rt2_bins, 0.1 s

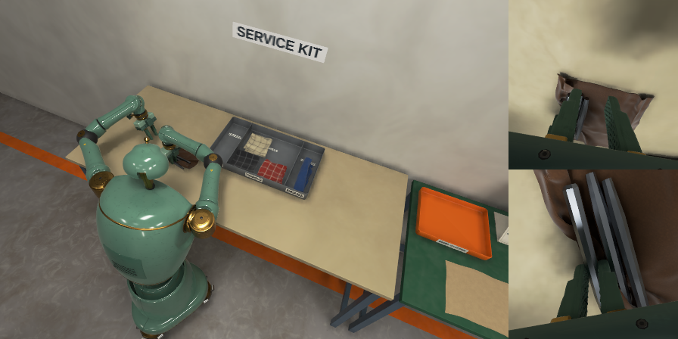R 490 134 20, 0 -1 -100, 96 -26 0, 13. L 556 290 91, -5 -33 -94, 99 -16 0, 28. Base. Camera -352 -580 1287, 60 17 -78, 36 -93 7

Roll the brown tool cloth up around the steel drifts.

0 128 128 130 128 128 128 255 128 128 128 128 128 128 189 128 128 128
